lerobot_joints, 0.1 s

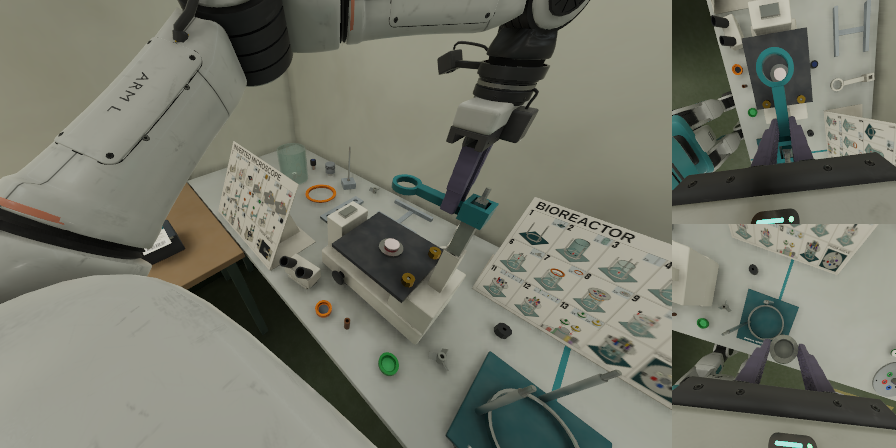R joints 123 63 -107 112 108 -96 48, 399 -298 1075, 0 0 -100, 0 -100 0, 50. L joints 121 13 -109 68 122 -92 129, 519 70 1126, 0 0 -100, 98 -19 0, 19. Torso joints 388. Base. Head 36 42. Camera 138 49 1363, 60 44 -67, 59 -81 0
{"right_j1.pos": 123.1, "right_j2.pos": 62.9, "right_j3.pos": -106.7, "right_j4.pos": 112.3, "right_j5.pos": 108.4, "right_j6.pos": -96.2, "right_j7.pos": 48.2, "right_grip.pos": 39, "left_j1.pos": 120.9, "left_j2.pos": 12.6, "left_j3.pos": -108.6, "left_j4.pos": 67.6, "left_j5.pos": 121.9, "left_j6.pos": -92.2, "left_j7.pos": 129.5, "left_grip.pos": 15, "t1.pos": 387.5, "forward.pos": 0.0, "left.pos": 0.0, "turn_left.pos": 0.0, "pan.pos": 36.1, "tilt.pos": 42.1}

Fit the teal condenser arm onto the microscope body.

{"right_j1.pos": 123.0, "right_j2.pos": 62.9, "right_j3.pos": -106.8, "right_j4.pos": 112.4, "right_j5.pos": 108.3, "right_j6.pos": -96.2, "right_j7.pos": 48.3, "right_grip.pos": 32, "left_j1.pos": 121.2, "left_j2.pos": 12.6, "left_j3.pos": -110.0, "left_j4.pos": 68.3, "left_j5.pos": 122.7, "left_j6.pos": -90.9, "left_j7.pos": 129.3, "left_grip.pos": 0, "t1.pos": 388.6, "forward.pos": 0.0, "left.pos": 0.0, "turn_left.pos": 0.0, "pan.pos": 36.1, "tilt.pos": 42.1}
